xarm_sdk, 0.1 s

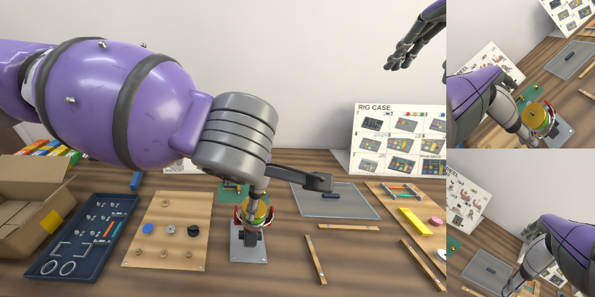R 530 -325 458, 0 0 -100, 100 0 0, 96, tips 15 -12 123, 21 106 124, 4 106 125, -13 107 122. L 425 -49 240, 4 -4 -100, -97 25 -5, 69, tips 15 10 124, 15 -104 124, 6 -44 75, -10 -40 66. Base. Head 3 34. Camera 180 4 514, 82 4 -56, 5 -100 0
right.set_servo_cartesian([530.4, -325.2, 458.3, 179.8, 0.0, 90.0])
right.set_gripper_position(850)
right.move_thumb(15.0, -12.0, 123.1)
right.move_index(21.1, 105.6, 124.2)
right.move_middle(4.0, 106.3, 125.3)
right.move_ring(-12.5, 106.7, 121.6)
left.set_servo_cartesian([424.8, -49.4, 239.7, -177.0, -1.6, -104.8])
left.set_gripper_position(612)
left.move_thumb(15.1, 10.2, 123.6)
left.move_index(14.9, -103.9, 124.3)
left.move_middle(5.9, -43.8, 74.6)
left.move_ring(-9.8, -40.2, 66.0)
base.move(0.0, 0.0, 0.0)
head.move(2.9, 34.4)

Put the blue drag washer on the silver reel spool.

right.set_servo_cartesian([530.6, -324.9, 458.3, 179.8, 0.0, 90.0])
left.set_servo_cartesian([427.5, -28.6, 241.8, -177.3, -1.5, -104.7])
left.set_gripper_position(574)
left.move_thumb(15.0, 7.4, 124.2)
left.move_index(14.9, -100.3, 124.7)
left.move_middle(6.4, -43.4, 74.8)
left.move_ring(-9.8, -40.1, 66.4)
base.move(0.0, 0.1, 0.0)
head.move(2.9, 34.5)
